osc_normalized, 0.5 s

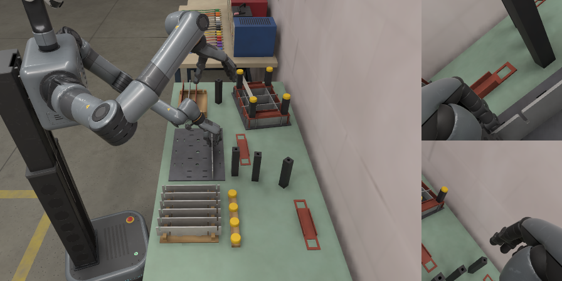R 551 -253 516, 0 0 -100, 100 0 0, 96, tips 17 -13 122, 29 106 123, 6 107 125, -18 107 121. L 609 -66 52, 0 -3 -100, -94 34 -1, 0, tips 17 -39 124, 24 -53 125, 6 -54 124, -13 -54 121. Base. Camera 239 -1153 1044, 24 73 -64, 95 -32 -1

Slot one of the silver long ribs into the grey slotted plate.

[0.000, 0.000, 0.000, 0.000, 0.000, 0.000, -1.00, 0.000, 0.000, 0.000, 0.000, 0.000, 0.000, 0.000, 0.000, 0.000, 0.000, 0.000, 0.000, -0.007, 0.005, 0.000, 0.000, 0.000, 0.000, 0.96, -0.028, 0.169, 0.070, 0.007, -0.128, 0.052, 0.000, -0.046, 0.018, 0.000, -0.023, 0.008, 0.000, 0.000, 0.000]
